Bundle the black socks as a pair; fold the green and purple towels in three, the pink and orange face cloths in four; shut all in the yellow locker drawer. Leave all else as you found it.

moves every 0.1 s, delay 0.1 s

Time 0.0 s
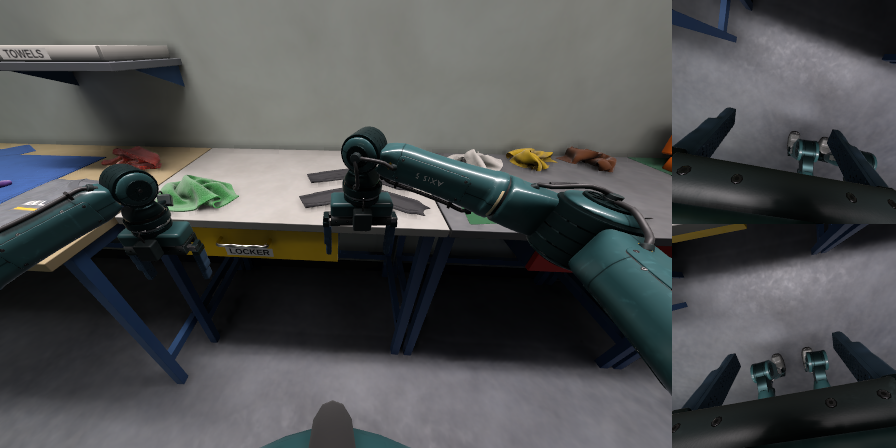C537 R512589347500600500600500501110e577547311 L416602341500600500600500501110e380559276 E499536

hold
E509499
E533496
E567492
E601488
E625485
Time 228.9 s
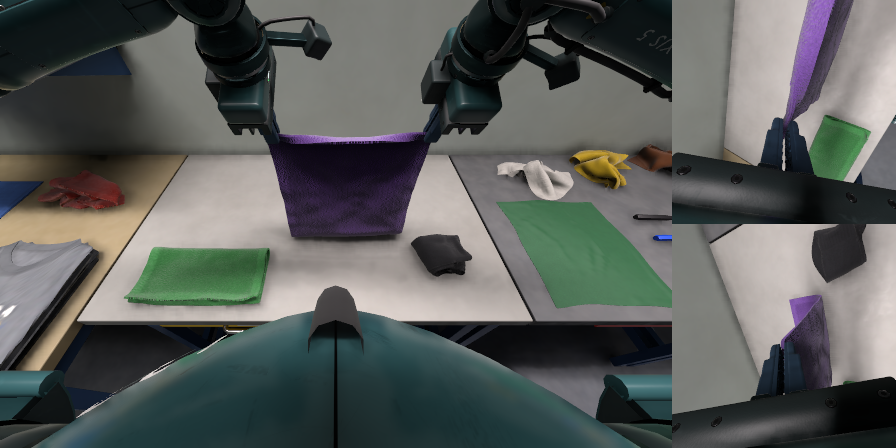C550 R538555340500591542500542409003e607527296 L475555341500591542500542409005e403523302 E500550

R500519482493500500500 L500519482493500500500
R500519482492500500500 L500520482493500500500
R500520482492500500500 L500519482493500500500
R499520482492500500500 L500520482492500500500
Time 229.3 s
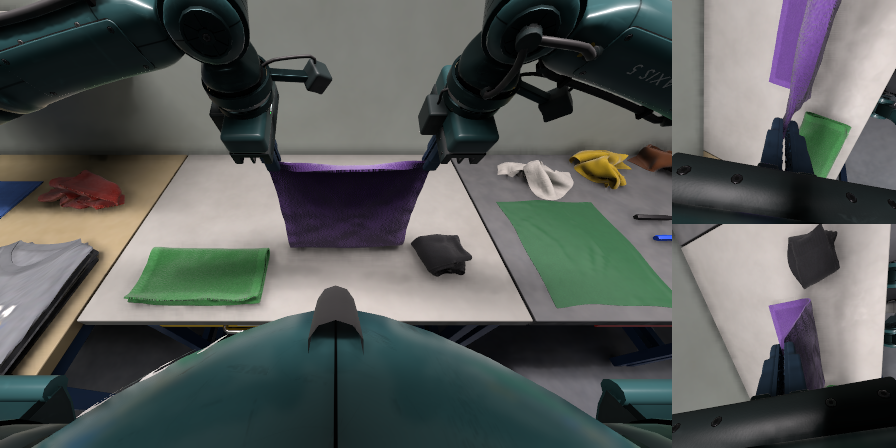C550 R538563333500594533500533406003e609530296 L475563333500594533500533406005e402526302 E500550

R499519482492500500500 L500519482492500500500
R500519482492500500500 L500520481492500500500
R500519482492500500500 L500519481493500500500
R500519482492500500500 L500519482493500500500
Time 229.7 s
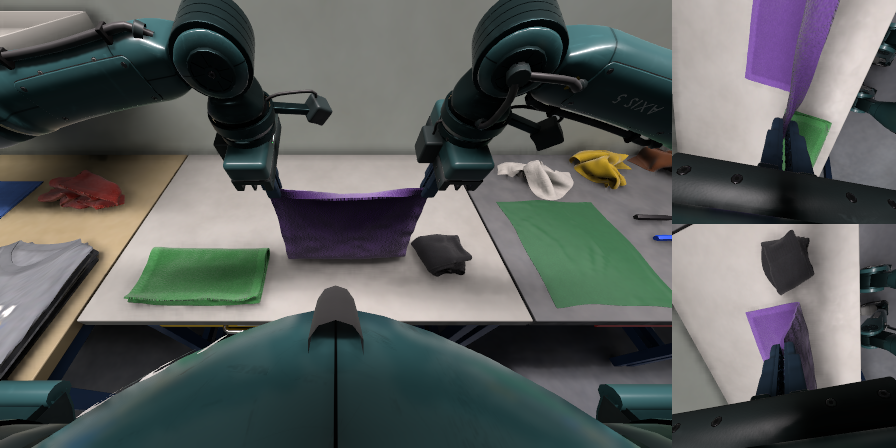C550 R538571325500597523500523403003e610534295 L475571326500597523500523403005e402531302 E500550

R500519481492500500500 L500519482492500500500
R500520481492500500500 L500520481492501500500
R500519482492500500500 L500519482493501500500e498507499
R500519482492500500500 L500519482492500500500
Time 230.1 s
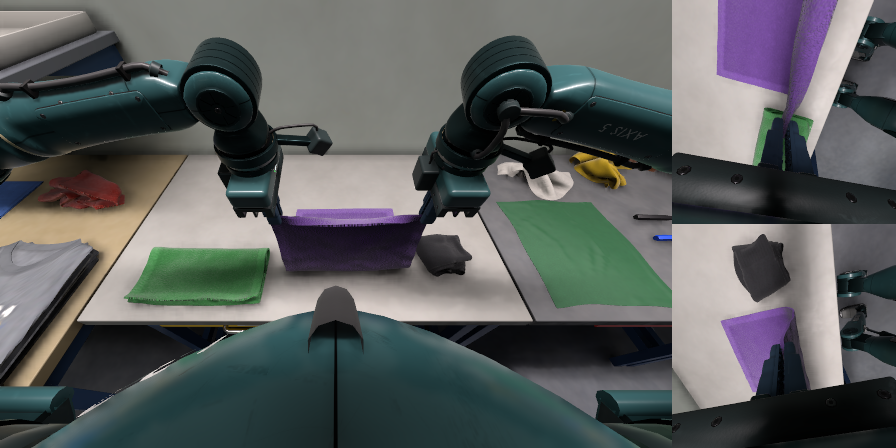C550 R538579318500599512500512401003e610538295 L475579318500599512500512401005e401535302 E500550

R500519481492500500500 L500519482492500500500
R500518483493500500500 L500517483493500500500
R500511489 L500511489
R500504496498500500500e502498499 L500504495498500500500
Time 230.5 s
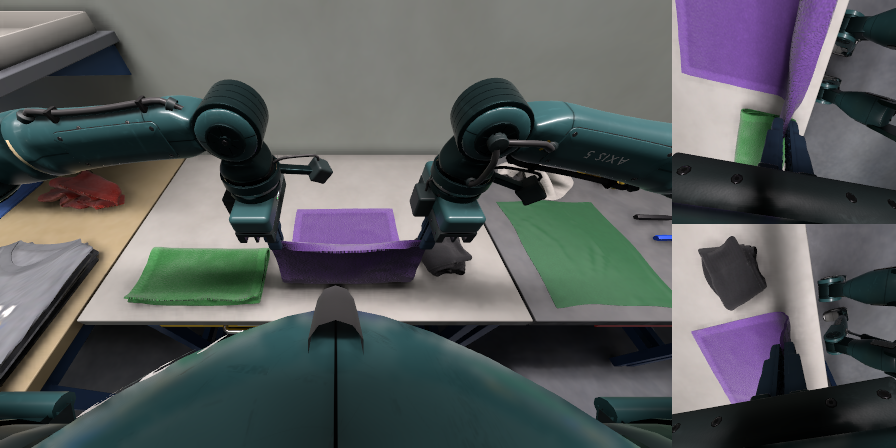C550 R538587310500600501500501400003e611542294 L475587311500600502500502400005e400539302 E500550

hold
hold
R500500500
hold
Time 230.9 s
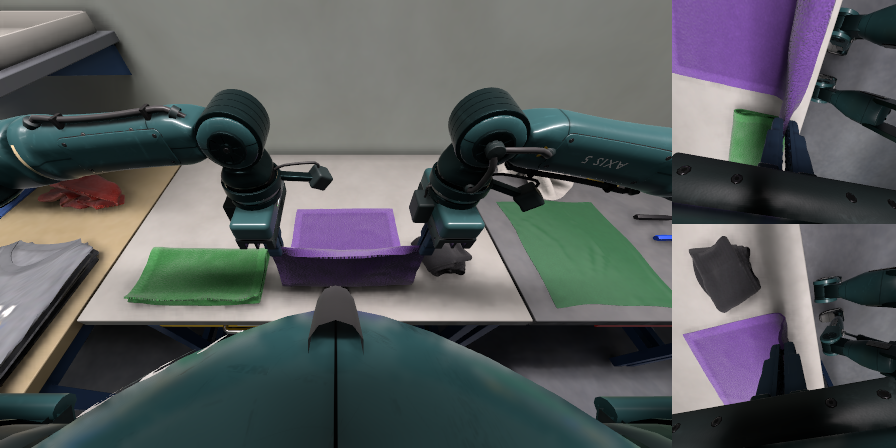C550 R538588309500600500500500400003e611541294 L475588309500600500500500400005e400539302 E500550

hold
hold
R501508496499500500500 L501508496499500500500
R502516492497500500500 L501515492497500500500
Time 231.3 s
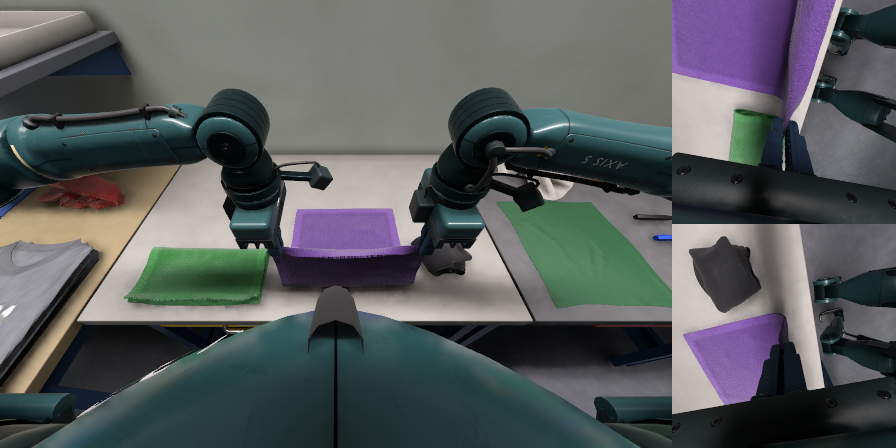C550 R538588309500600500500500400003e611541294 L475588309500600500500500400005e400539302 E500550

R502519492496500500500 L502519492496500501500
R501518496495500500500 L502518496495500501500
R501517501495500500500 L501517501495500500500
R500517505494500500500 L500516505494500500500
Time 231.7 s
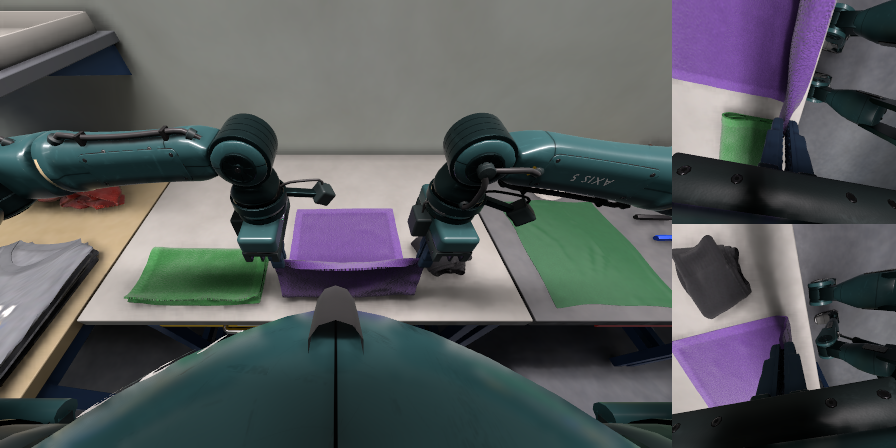C550 R539595306500600495500495400003e612545293 L476595307499600495500495400005e401543303 E500550

R500516509494500500500 L500516509494500500500
R500516512494500500500 L500516512494500500500
R500516513494500500500 L500516513494500500500
R500515512493500500500 L500515512494500500500
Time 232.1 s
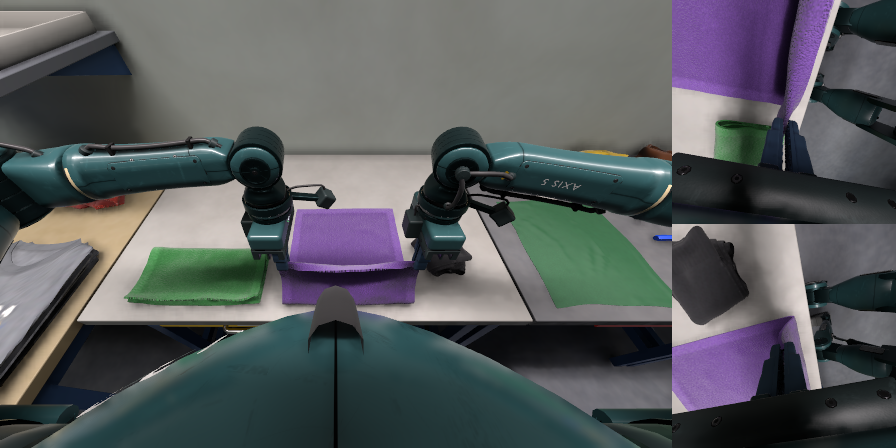C550 R539602310500599487500487401003e610548294 L476602310499599486500486401005e402547303 E500550

R500514512493500500500 L500514512494500500500
R500514512494500500500 L500514513494500500500
R500514513494500500500 L500514513494500500500
R500514513494500500500 L500514513494499500500
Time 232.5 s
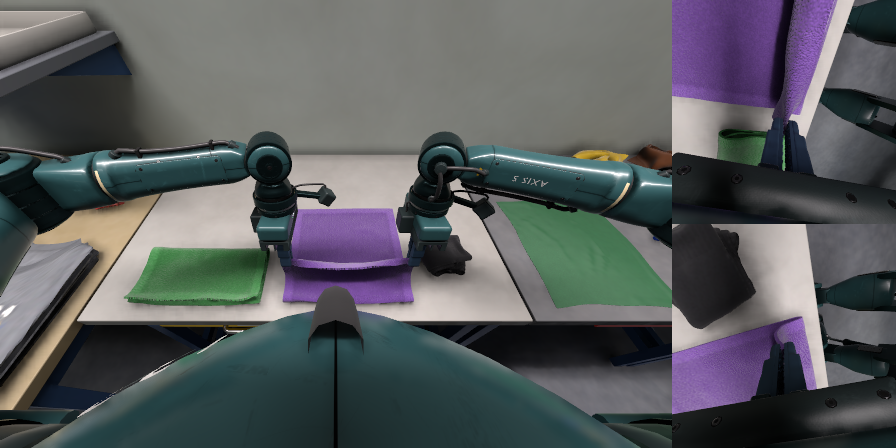C550 R539608315500597477500477403003e607551296 L476608315499597477500477403005e405551304 E500550

R500513512494500500500 L500513512494499500500
R500514511494500500500 L500514512494500500500
R500514511494500500500 L500514511495500499500
R500515510495500500500 L500515510495500500500
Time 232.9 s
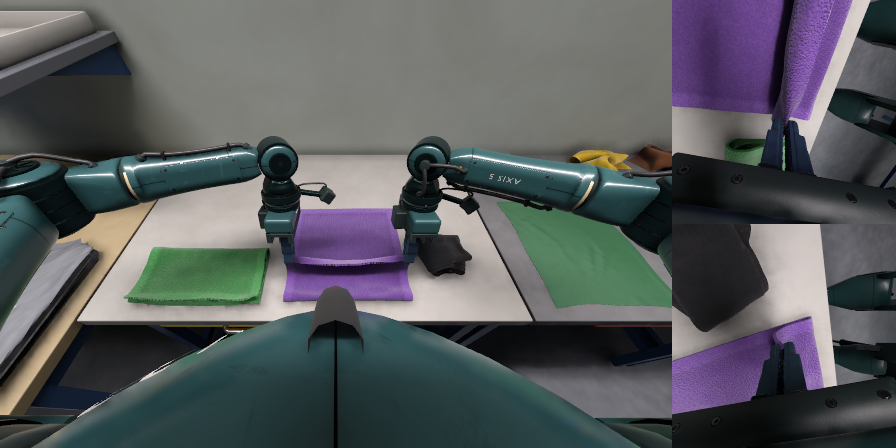C550 R539614320500595469500469405003e603554299 L476614320500595469500469405005e409554305 E500550

R500516509495500500500 L499516509495500500500
R500517508495500500500 L500516509495500500500e511505504
R501517508495500500500 L500517508496500500500
R500516507496500500500 L500516507496500500500
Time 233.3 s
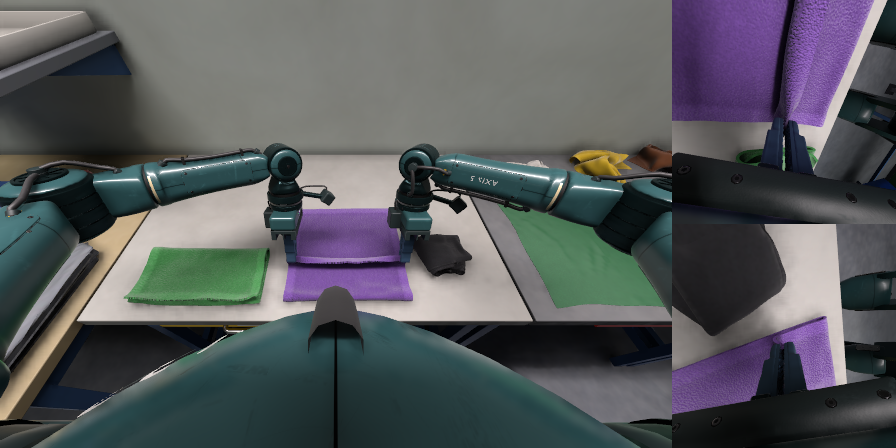C550 R539620324500592462500462408003e599558301 L476620324500592462500462408005e413557306 E500550

R500511504 L500511504497500500500
R500504501499500500500
hold
hold
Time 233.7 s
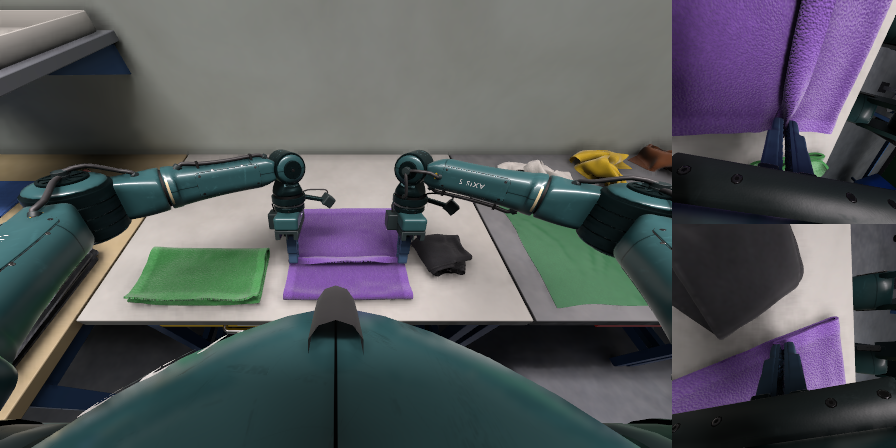C550 R539624326500591458500458409003e596560302 L476624326500591458500458409005e416559307 E500550

hold
hold
R500500501500500500510 L500500500501500500508
R500500501501500500500 L500500501
R500500502503500500517 L500500502503500500519
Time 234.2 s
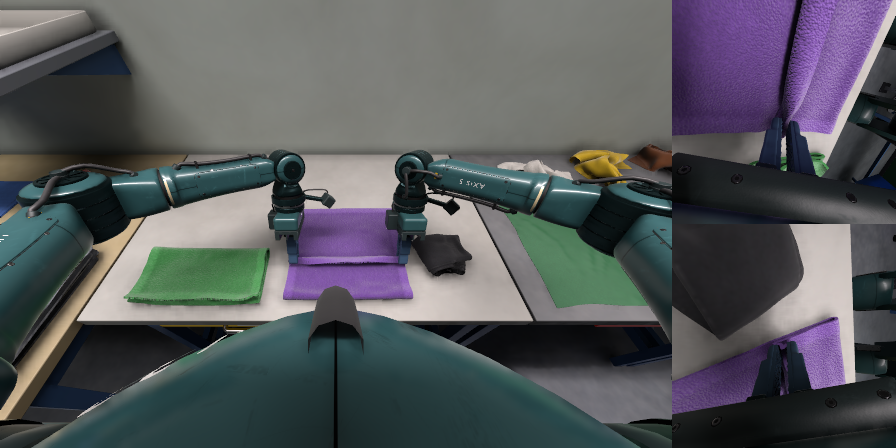C550 R539624326500591458500458409013e596560302 L476624326500591458500458409012e416559307 E500550

R500500502503501500500 L500500503504500500500
R500500504503501500505 L500500503504500500506
R500500506505500500500 L501500505505500500500
R500500510506500500500 L501500509506501500500
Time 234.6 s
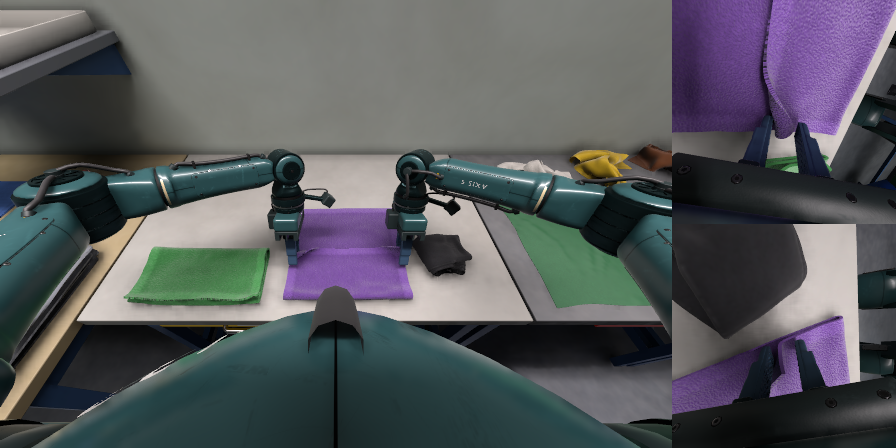C550 R539624327500593462499462407027e597559301 L476624327500593463500463407028e415559307 E500550

R500500514507500500500 L500500514506500500500
R500499517507500500504 L500499517506500500503
R501497519507500500500 L500497519507500500500
R501494520507500500500 L500494520508500500503
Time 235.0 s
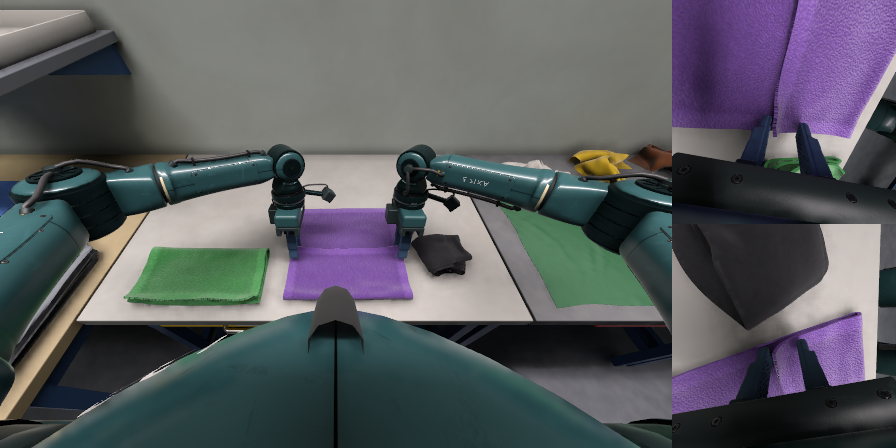C550 R539624333500596472499472404031e597558302 L476624333500596472500472404031e415558307 E500550

R501486522509500500500 L499486522509500500500
R501480524509500500503 L498480525510500500500
R502484526508500500500 L498484527508500500500
R502492530506500500500 L498492531506500500500e509492505
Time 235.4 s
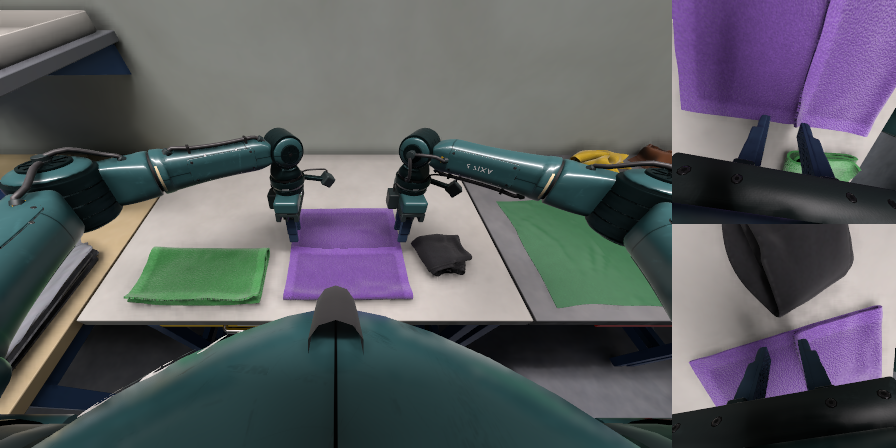C550 R539618343500599483499483401034e596555303 L475618343500599484500484401034e415554308 E500550

R502499535505500500500 L499499535505500500500e514494506
R501501540504500500500 L500501539504500500500e520496507
R500503545504500500500 L500503544504500500500e528500508
R500504544503500500500 L501503545504500500500e533500508
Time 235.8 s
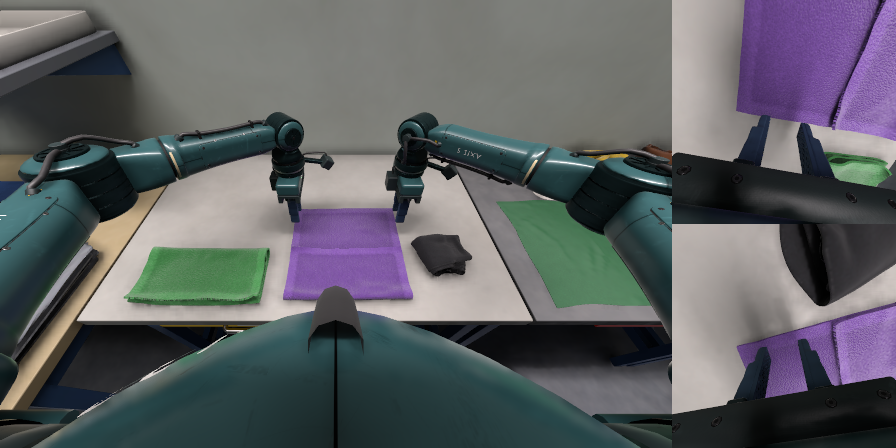C550 R540618358500599490499490401034e591553306 L475617358500600490500490400034e421552311 E500550

R500503529 L500503530
R500502511502500500500
L500500501
hold
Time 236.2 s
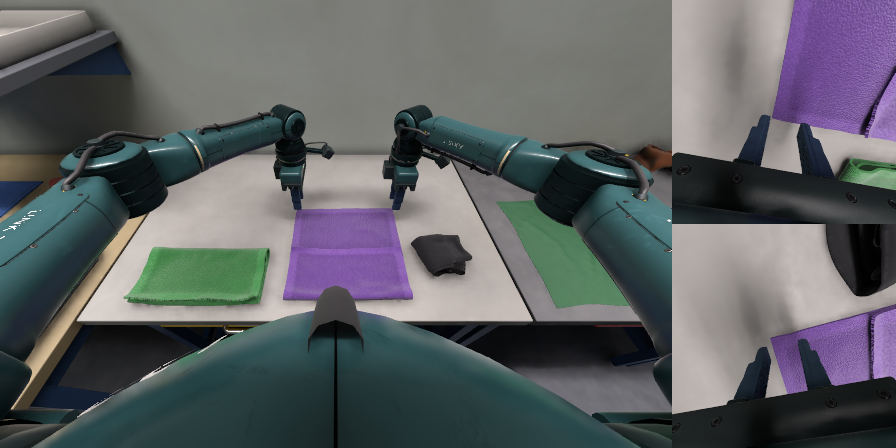C550 R540619368500600493499493400034e581553310 L475618368500600493500493400034e430552313 E500550

hold
R500506500 L500506500
R500511500 L500511500
R500514500499499500500 L501515500
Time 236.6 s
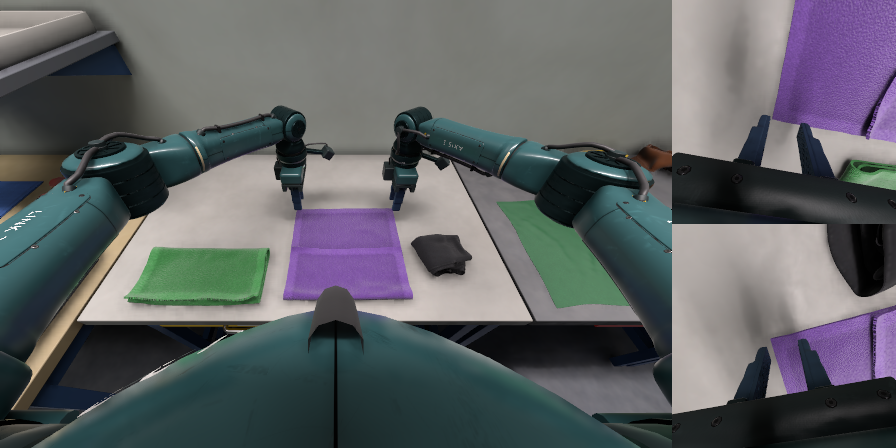C550 R540620368500600493499493400034e582554310 L475620368500600493500493400034e430552313 E500550

R499513500 L501514500500500499500
R499513500 L501514500
R499512500 L501513500
R500509500 L501508500
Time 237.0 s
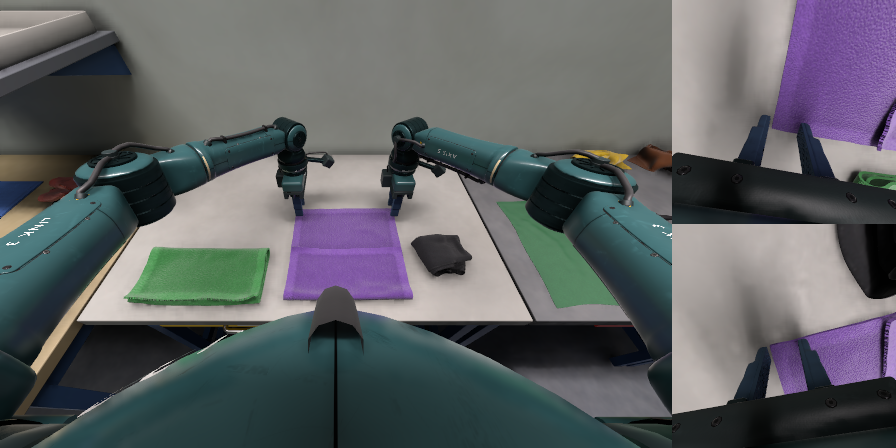C550 R540626368500600492500492400034e580556310 L476626368501600493500493400034e432555312 E500550

R500503500
hold
hold
hold
hold
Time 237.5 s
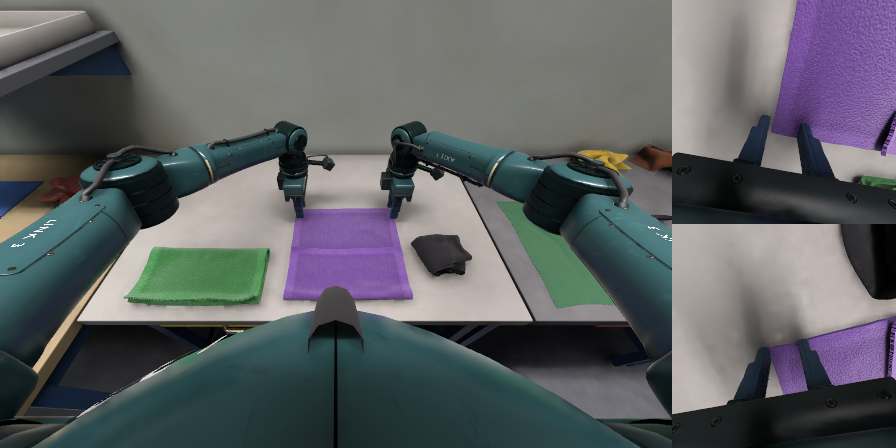C550 R540627368500600492500492400034e579557310 L476627368500600493500493400034e432557312 E500550

R500501500 L500501500
R500502500 L500502500
R500504499 L500504500
R500504499 L500504500
R500504500 L500504500
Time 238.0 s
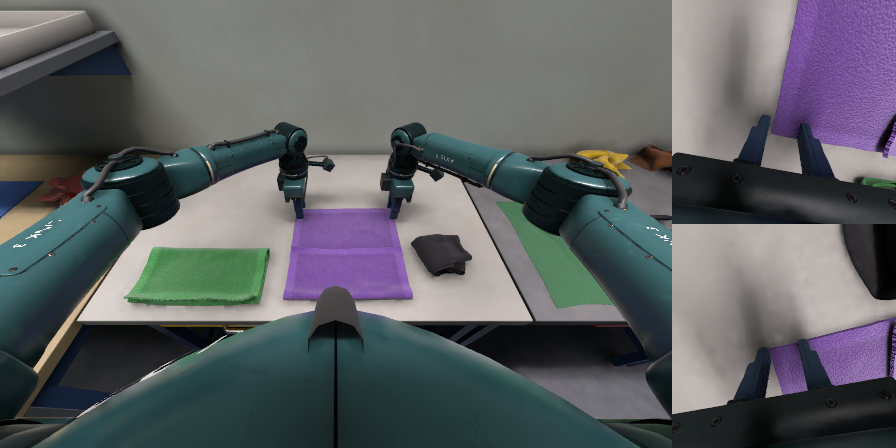C550 R540628368500600493500493400034e579558310 L476628368500600493500493400034e433557312 E500550

R500504500 L500503500
R500504499 L500504500
hold
hold
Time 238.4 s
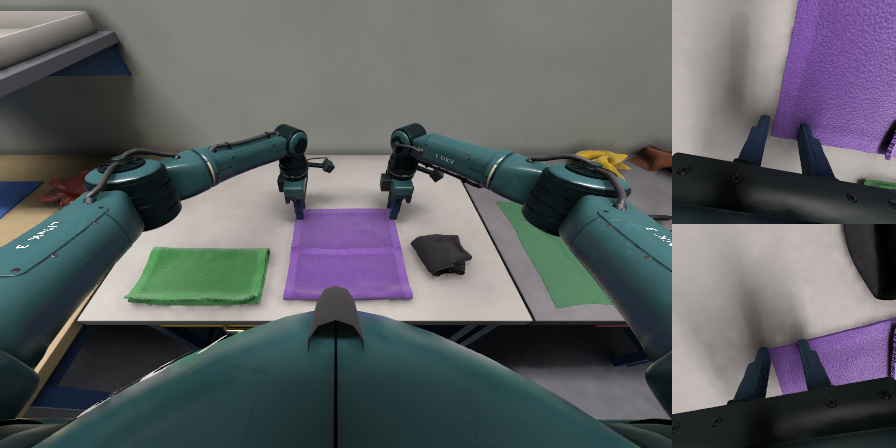C550 R540628368500600493500493400034e579558310 L476629368501600494500494400034e433558312 E500550

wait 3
R500504499499500499490 L500503500500500500487
R500504499499500499490
R500504499499500500490
L500504500
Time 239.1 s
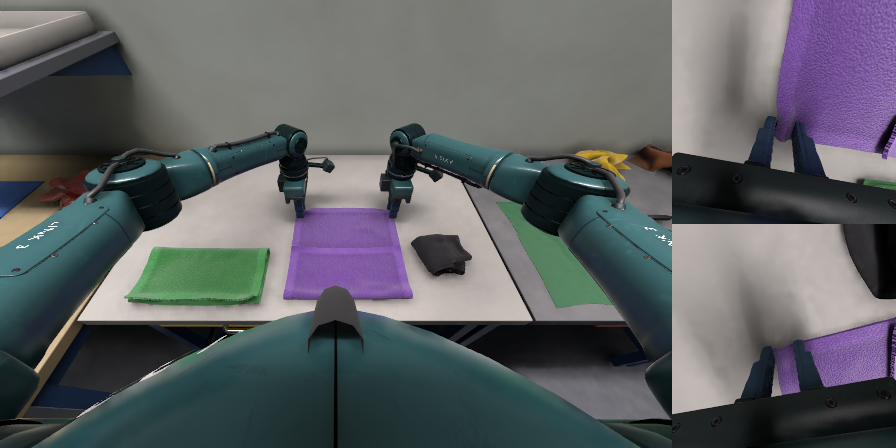C550 R540628368500600493500493400024e579558310 L476629368501600493500493400021e433558312 E500550

R501504500500500500497
hold
L500503501
hold
R501505499499500499490 L500504501500500500490
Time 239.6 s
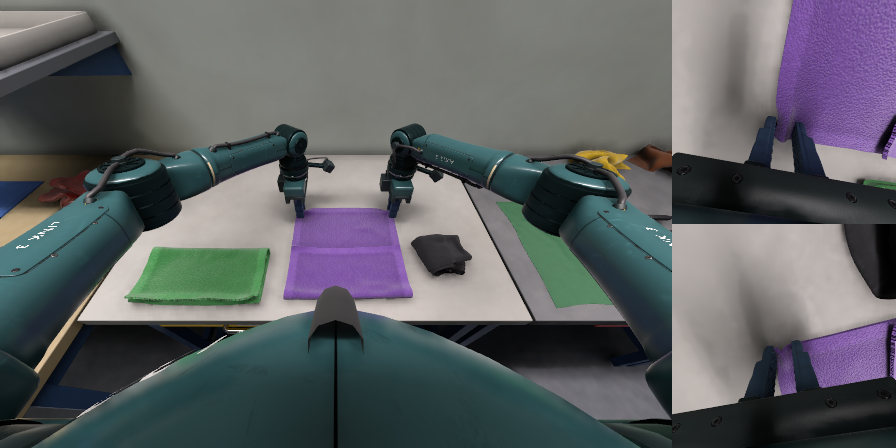C550 R540628368500600494500494400019e579558310 L476629368501600493500493400021e433558312 E500550

R501504499499500499490 L500504500500500500490
R500504499499500500494 L500503500500500500491
R500504500499500500495 L500504501500500500494
hold
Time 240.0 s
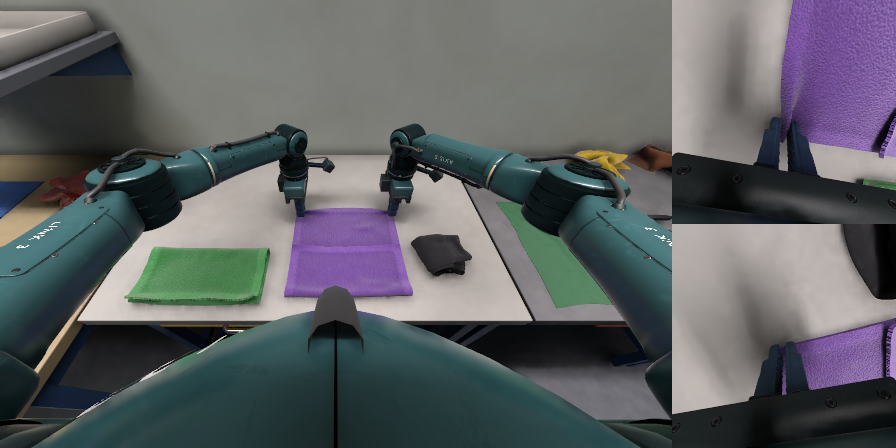C550 R540628368500600493500493400004e579558310 L476628368501600493500493400008e433558312 E500550

L500503500
R501505499
R501505499500500500490
R501504500 L500504500500500501490
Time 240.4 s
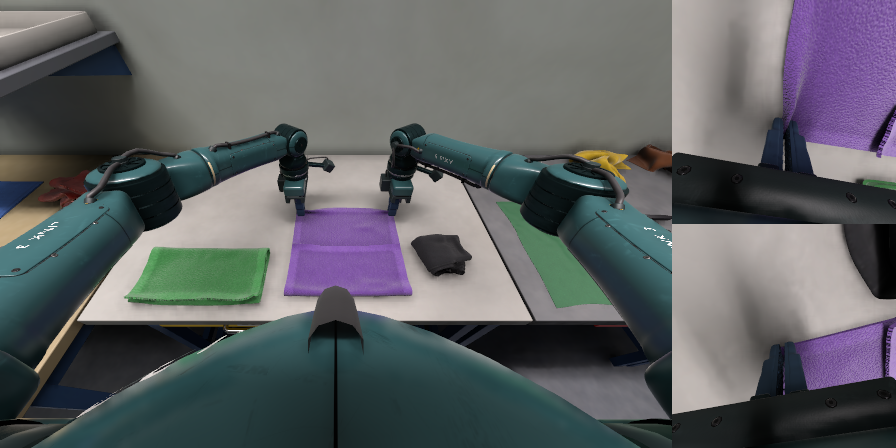C550 R540628368500600493500493400004e579558310 L476628368501600493500493400005e433558312 E500550

hold
hold
hold
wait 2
R500496495502500499500 L499494496502501500500
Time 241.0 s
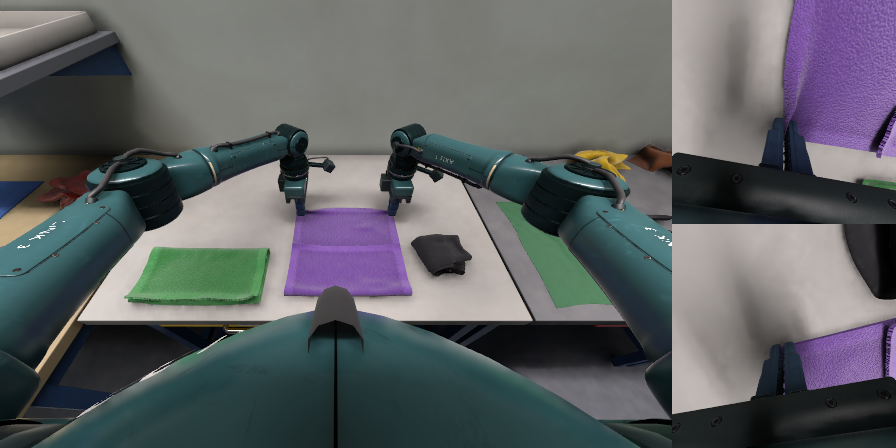C550 R540628368499600493500493400004e579558310 L476628368500600493500493400004e434558312 E500550

R500487491504500499500 L499486492504501500500
R501480488505500499500 L499479489505500500500
R501478488505500499500 L500478487504500500500
R500480487504500500500 L499479487504500500500
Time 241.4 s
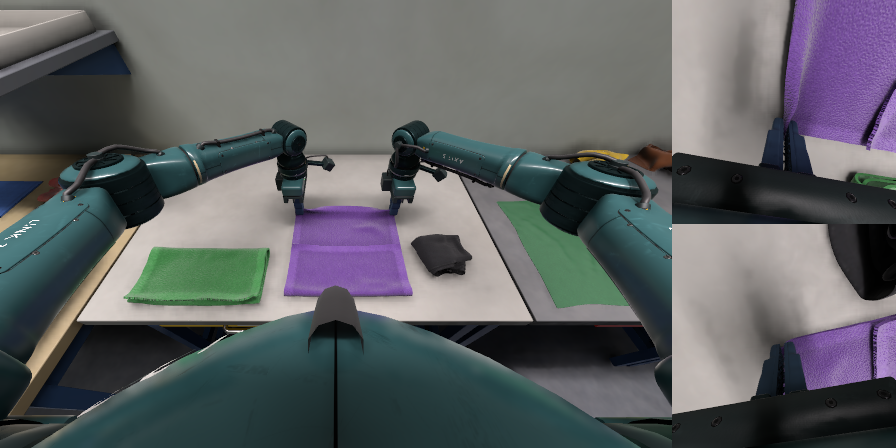C550 R540624365500600498500498400004e585556308 L476624365500600497499497400004e426555311 E500550

R500481486503500500500 L499481486504500500500
R500481485503500500500 L500481485504500500500
R500481484504500500500 L500480484504500500500
R500482484504500500500 L500482484503500500500
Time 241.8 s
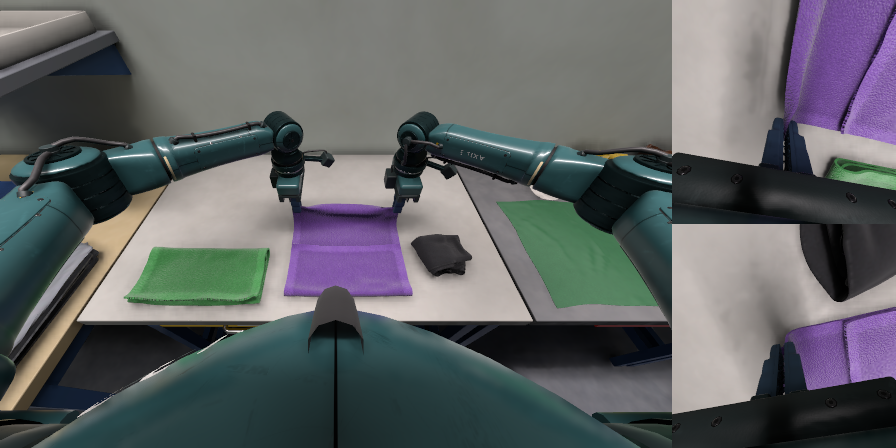C550 R540615359501600503500503400003e593552305 L476615359500600503499503400004e418552310 E500550

R500483483504500500500 L500484483503500500500e486490496
R500485482504500500500 L500485482504500500500e485489495
R500487481504500500500 L499487480504500500500
R499487480504500500500 L499488479504500500500
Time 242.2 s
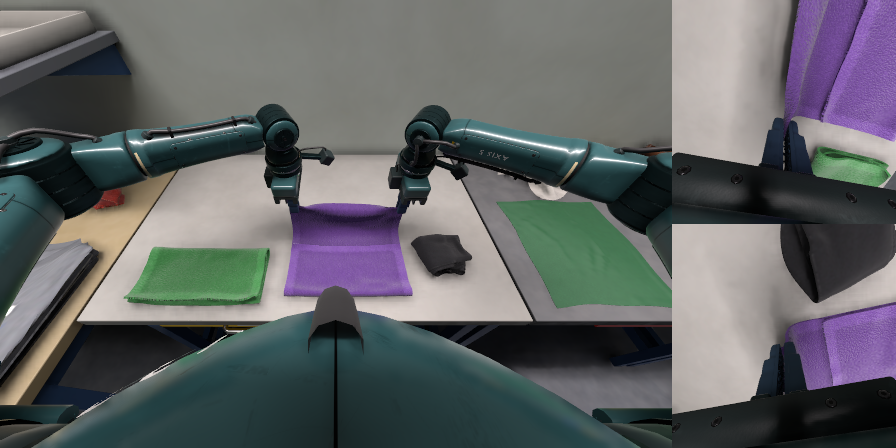C550 R540608352501600509500509400003e600549302 L476608352500600509499509400004e412548308 E500550

R499488479504500500500 L499489479504500500500
R500491478504500500500 L500490478504500500500
R500494477504500500500 L500493477505500500500
R500498478504500499500 L500498478505500500500
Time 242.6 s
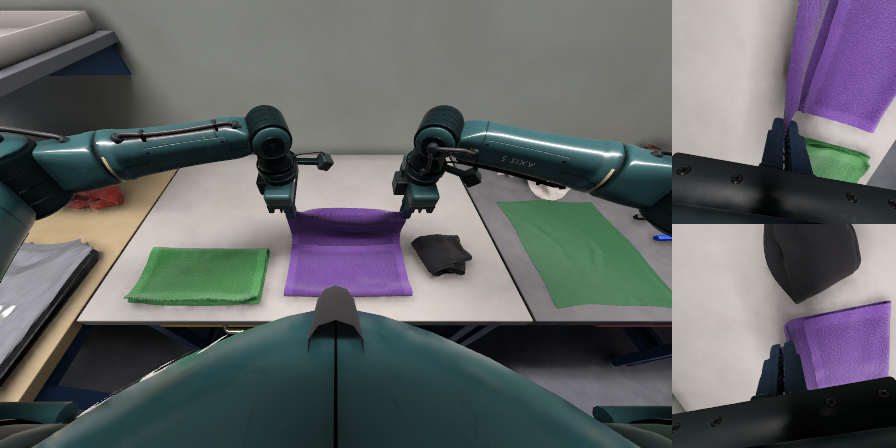C550 R539604343500599515500515401003e605547298 L475603343500599515499515401004e406546305 E500550

R500502478505500499500 L500502478504500500500
R500507478505500500500 L500507478504500500500
R500510478504500500500 L500510478504500500500
R500511479504500500500 L500512478504500500500
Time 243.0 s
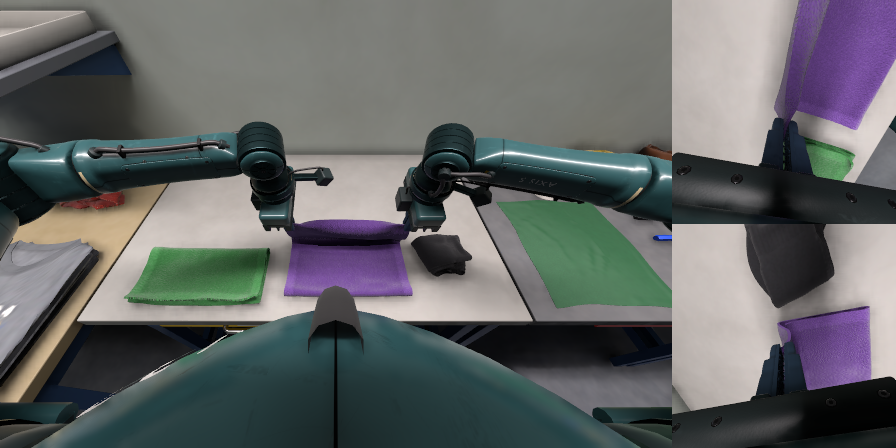C550 R539604334501598521500521402003e609548295 L475604334501598521499521402004e402546303 E500550

R500512479504500500500 L500512479504500500500
R500514480504500500500 L500513480504500500500
R500514482505500500500 L500514482505500500500
R500516482505500500500 L499516483505500500500e500506498
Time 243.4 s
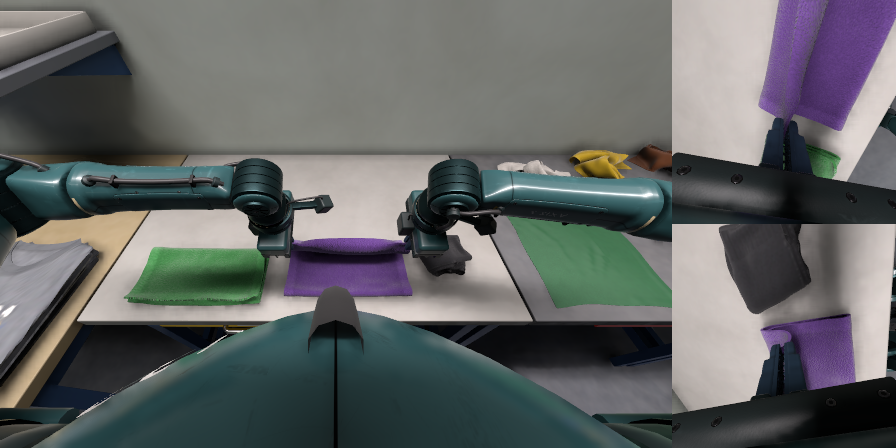C550 R539609325501596526500526404003e612551292 L475609325501596526500526404004e400550301 E500550

R500517483505500500500 L499517483505500500500e500508498
R500518484504500500500 L500518484504500500500
R500519485503500500500 L500519484503500500500
R500520486 L500520486
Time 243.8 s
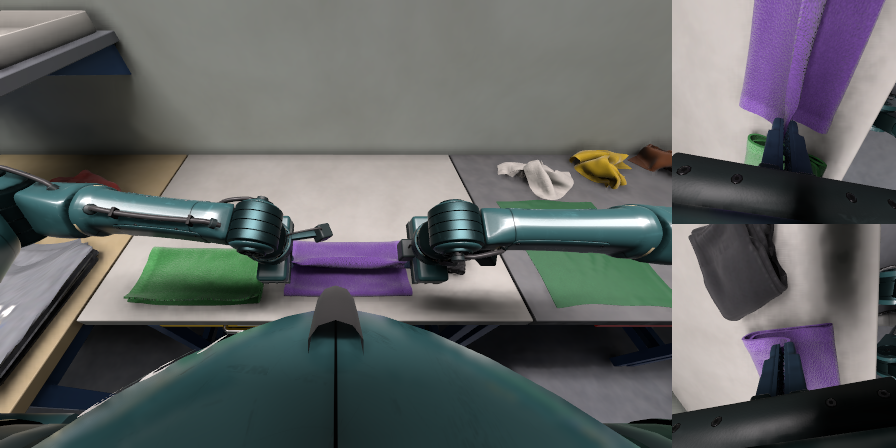C550 R539616318501594533500533406003e613555289 L475615318501594533500533406004e400553300 E500550

R500519487e499507498 L500519487
R500513492 L500513492
hold
hold
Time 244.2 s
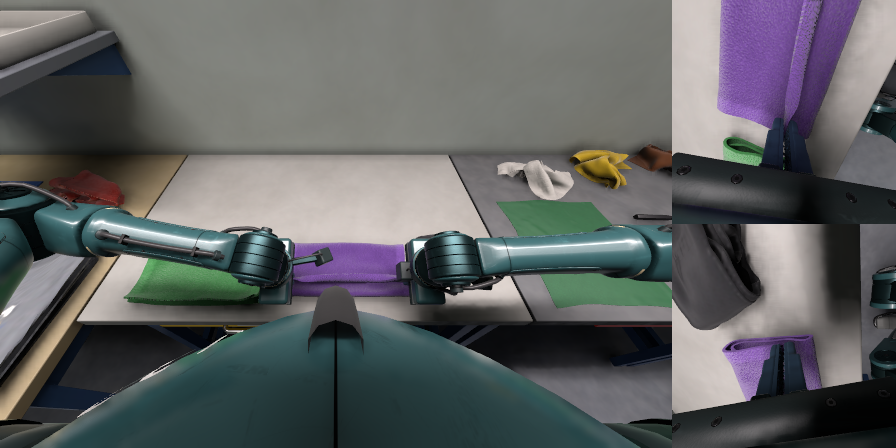C550 R539623313501594534500534406003e613559288 L475623313501594534500534406004e401558299 E500550

hold
R500500500501500500510 L500500500501500500510
R500499500500500500506 L500499500500500500505
R500499499499500500508 L501499499499500501506
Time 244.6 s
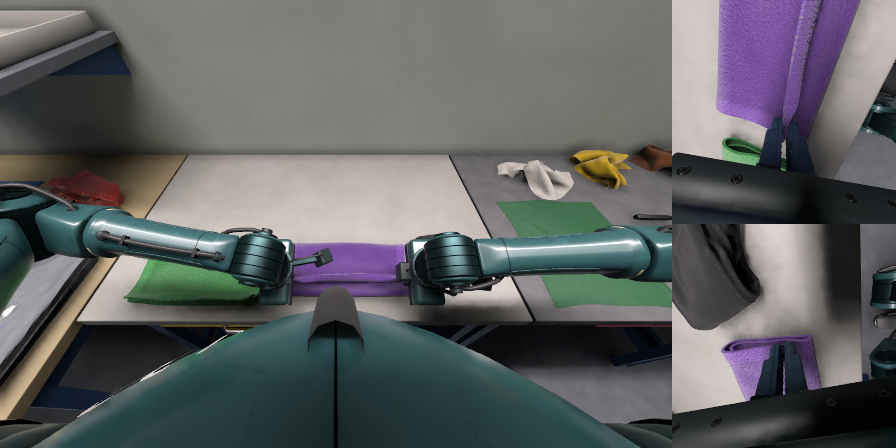C550 R539623313500594534500534406009e613559288 L475623313501594534500534406011e401558299 E500550

R500498499 L501498499
R500498499499500500514 L501499499499500500513
R500498498 L500499498498500500500
R500499497498500500503 L500499497498500500503
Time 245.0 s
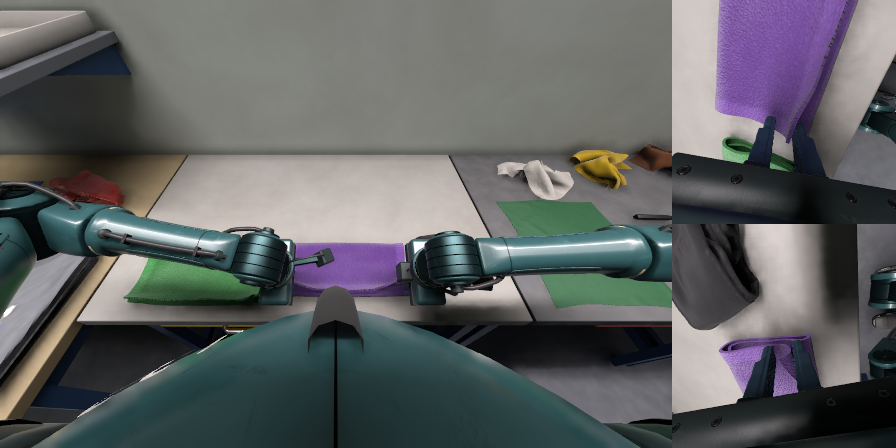C550 R539622312500594533500533406025e613558288 L475622312500594533499533406026e401558299 E500550

R500500495496500500500 L500499495497500500500
R500499492495501500500 L500500491495500500500
R499500487494500500500 L500500487493500500500
R499500483493500501500 L500500483493500500500
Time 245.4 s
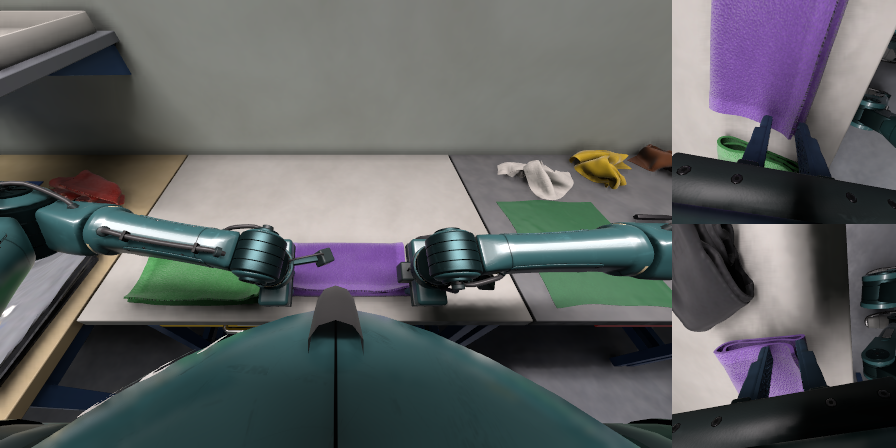C550 R539622310501596528500528404028e613558288 L475622310500596529499529404029e401558299 E500550

R500500485492500500500 L500500485493500500500
R500498489493500500504 L500498489493500500504
R500490494493500500500 L500490494493500500500
R500480497493500500504 L500480497493500500504
